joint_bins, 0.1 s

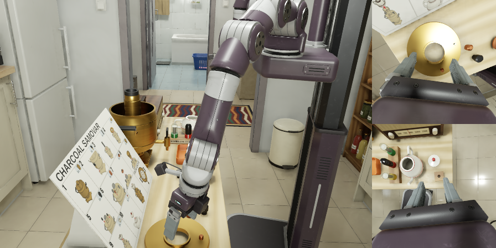R joints 31 6 96 76 126 29 3, 342 -257 186, 47 17 -87, 35 -94 0, 46. L joints 69 82 19 52 28 31 64, 273 600 74, 22 -10 -97, -38 -93 1, 84. Torso joints 854. Base. Camera 122 1208 608, 21 -90 -38, -97 -24 2

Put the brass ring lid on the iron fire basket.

128 128 128 128 128 128 128 124 126 133 127 124 128 128 130 228 128 128 128 128
